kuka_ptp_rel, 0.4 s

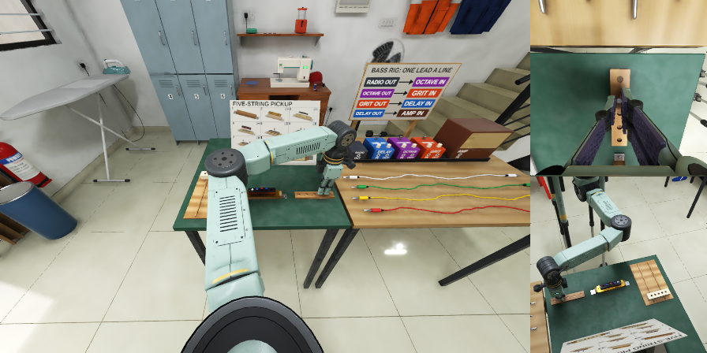R joints -10 94 87 89 86 93 19, 687 -321 32, 0 -1 -100, -99 14 0, 8. Torso joints 619. Base. Camera 238 -13 549, 73 -12 -67, -16 -99 0

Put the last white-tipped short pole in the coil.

PTP_REL {A1 0.02, A2 0.23, A3 -0.21, A4 -0.06, A5 -0.23, A6 0.21, A7 0.01}
GRIP(7.6)
